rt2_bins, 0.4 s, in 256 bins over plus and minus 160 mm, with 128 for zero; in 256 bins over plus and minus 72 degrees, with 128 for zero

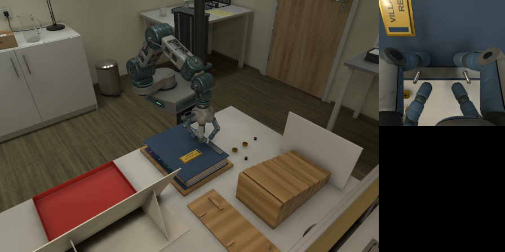R 227 471 834, 0 0 -100, -78 -63 0, 57, tips 0 -38 157, 38 0 157, 0 38 157, -38 0 158. Base. Camera 929 1134 1597, -55 -59 -59, -72 69 -1

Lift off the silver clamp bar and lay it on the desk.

0 127 128 127 128 128 128 169 128 132 128 124 128 128 128 123 128 133 128 128 128 128 128
